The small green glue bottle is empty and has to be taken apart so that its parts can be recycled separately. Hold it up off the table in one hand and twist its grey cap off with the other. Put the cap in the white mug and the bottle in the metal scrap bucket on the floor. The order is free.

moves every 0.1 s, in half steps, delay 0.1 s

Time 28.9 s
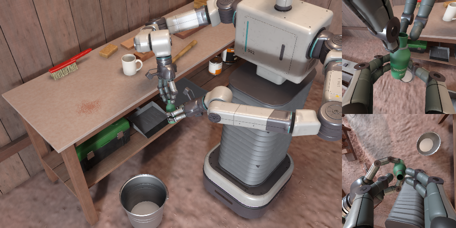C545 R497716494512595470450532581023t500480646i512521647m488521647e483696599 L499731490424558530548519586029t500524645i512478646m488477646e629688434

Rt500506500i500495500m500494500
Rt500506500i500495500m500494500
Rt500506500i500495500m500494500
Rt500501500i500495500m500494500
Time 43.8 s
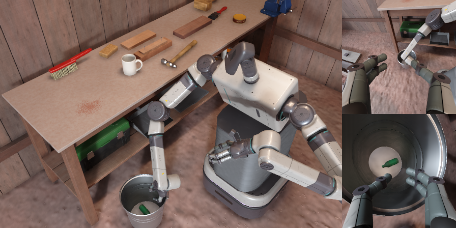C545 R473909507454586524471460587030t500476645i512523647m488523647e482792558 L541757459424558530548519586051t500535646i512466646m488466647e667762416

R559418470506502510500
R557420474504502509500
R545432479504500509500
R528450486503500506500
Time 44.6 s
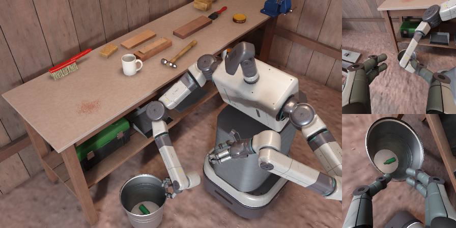C545 R490884499446579528476454585030t500476645i512523647m488523647e481786550 L541757458424558530548519586051t500535646i512466646m488466647e667762416

hold
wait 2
R500500500
hold
R499498502
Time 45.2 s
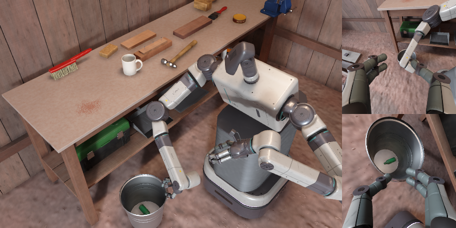C545 R490885498446579528476453585030t500476645i512523647m488523647e482786550 L541757458424558530548519586051t500535646i512466646m488466647e667762416

hold
hold
hold
hold
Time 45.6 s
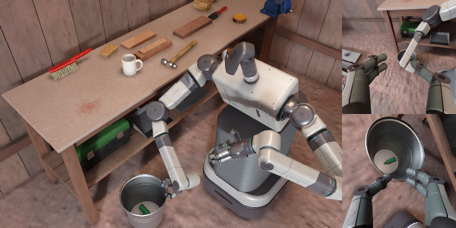C545 R490885499446579528476454585030t500476645i512523647m488523647e482786550 L541757458424558530548519586051t500535646i512466646m488466647e667762416

hold
hold
hold
hold
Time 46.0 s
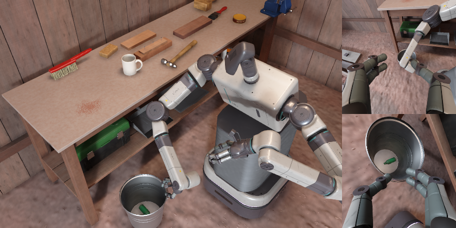C545 R490885499446579528476454585030t500476645i512523647m488523647e482786550 L541757458424558530548519586051t500535646i512466646m488466647e667762416

done
